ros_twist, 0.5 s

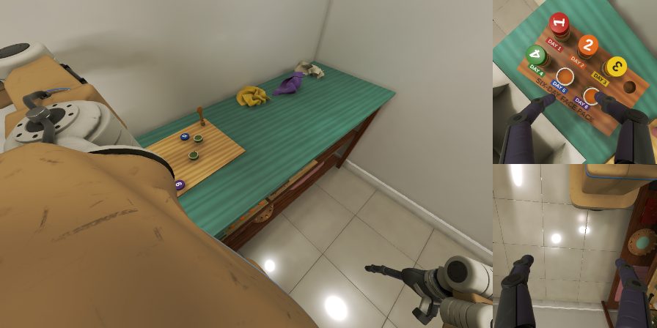R 407 -199 -23, 0 0 -100, 0 100 0, 126, tips 0 -74 146, 0 74 147. L -256 677 127, -21 18 -96, 65 76 0, 61, tips 0 39 146, 0 -38 146. Base. Head 48 51. Camera 67 60 598, 42 47 -78, 74 -67 0

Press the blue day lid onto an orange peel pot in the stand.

right_twist: {linear: {x: 0.000, y: 0.000, z: 0.000}, angular: {x: 0.00, y: 0.00, z: 0.00}}
right_gripper: {position: 0.126}
right_thumb: {thumb_x: 0.000, thumb_y: 0.000, thumb_z: 0.000}
right_index: {index_x: 0.000, index_y: 0.000, index_z: 0.000}
left_twist: {linear: {x: 0.238, y: 0.015, z: 0.014}, angular: {x: 0.00, y: 0.00, z: -0.35}}
left_gripper: {position: 0.062}
left_thumb: {thumb_x: 0.000, thumb_y: 0.000, thumb_z: 0.000}
left_index: {index_x: 0.000, index_y: 0.000, index_z: 0.000}
cmd_vel: {linear: {x: 0.000, y: 0.000}, angular: {z: 0.000}}
head: {pan: 0.00, tilt: 0.00}
